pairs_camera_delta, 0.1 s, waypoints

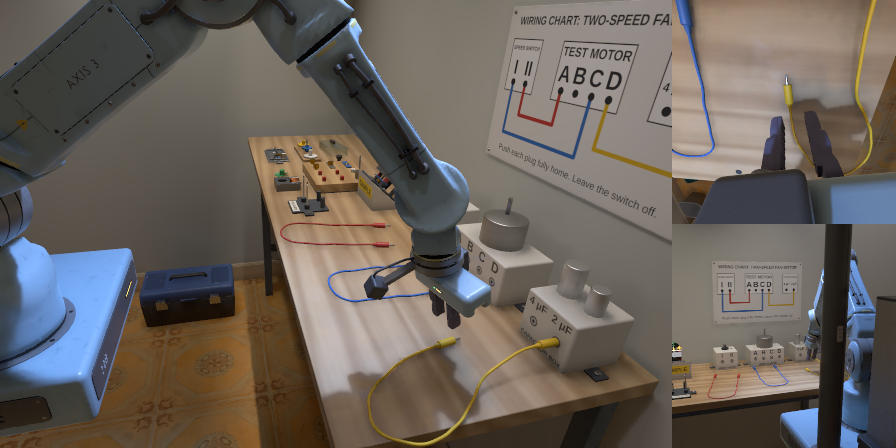R 154 125 603, 19 82 54, 48 40 -78, 21. Camera 439, 3 -90 -43

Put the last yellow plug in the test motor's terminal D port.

position x=-3 y=-1 z=+2 rotation rx=-0.1 ry=+0.3 rz=+0.3 grip=+1
